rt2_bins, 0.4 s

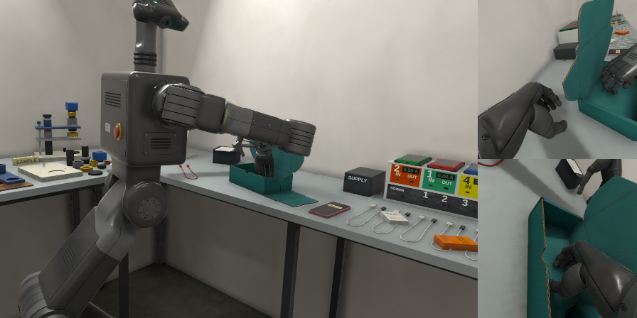R 496 43 18, 6 -15 -99, 56 82 -9, 29, tips 15 24 124, 21 65 124, 4 70 125, -12 70 122, -28 72 109. L 580 254 99, -13 -39 -91, -83 54 -11, 31, tips 15 -23 125, 21 -69 125, 4 -70 125, -13 -70 122, -27 -72 109. Base. Camera -407 -1064 395, 57 80 -19, 82 -57 5

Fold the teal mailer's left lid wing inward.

0 128 128 128 127 129 128 161 128 128 128 129 132 129 128 128 128 128 128 128 128 128 128 127 108 127 124 133 133 170 128 128 128 128 128 128 128 128 128 128 128 128 128 128 128 128 128 128
